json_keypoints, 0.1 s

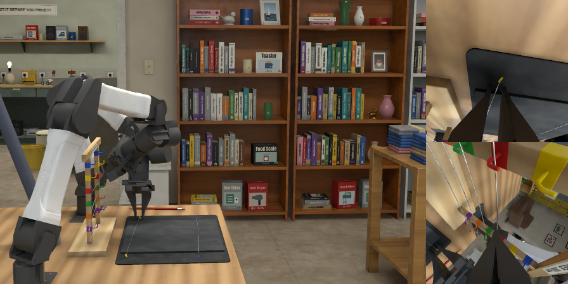R 153 50 982, -69 48 -54, -68 -20 70, 0. L 229 211 837, 1 -42 -91, 100 2 0, 16. Camera 431 -1500 1303, 1 99 -14, 100 -1 0
{"right": {"points": [235.9, -8.0, 1046.3, 159.7, 51.9, 974.9, 146.0, 47.8, 988.9]}, "left": {"points": [227.9, 261.3, 945.7, 247.0, 211.6, 836.6, 211.0, 211.0, 836.5]}}

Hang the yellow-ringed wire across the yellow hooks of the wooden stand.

{"left": {"points": [227.9, 261.3, 945.6, 246.9, 211.6, 836.6, 210.9, 211.0, 836.5]}}
